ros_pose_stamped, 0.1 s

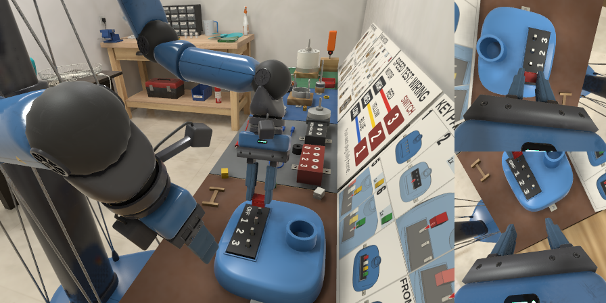R 473 -227 149, 14 39 -91, 94 -33 0, 61. L 529 -36 92, 0 -41 -91, -100 1 -1, 25. Base. Camera 626 -473 443, -30 82 -49, 95 32 -5
right_pose: {position: {x: 0.4730, y: -0.2267, z: 0.1491}, orientation: {x: -0.796, y: -0.567, z: -0.172, w: 0.122}}
right_gripper: {position: 0.0609}
left_pose: {position: {x: 0.5289, y: -0.0357, z: 0.0923}, orientation: {x: 0.689, y: -0.694, z: 0.150, w: 0.147}}
left_gripper: {position: 0.0254}
base: {forward: 0.0000, left: 0.0000, turn_left: 0.000}

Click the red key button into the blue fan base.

right_pose: {position: {x: 0.4729, y: -0.2266, z: 0.1491}, orientation: {x: -0.796, y: -0.567, z: -0.172, w: 0.122}}
left_pose: {position: {x: 0.5290, y: -0.0350, z: 0.0908}, orientation: {x: 0.689, y: -0.694, z: 0.150, w: 0.147}}
left_gripper: {position: 0.0138}
base: {forward: 0.0001, left: 0.0001, turn_left: 0.000}
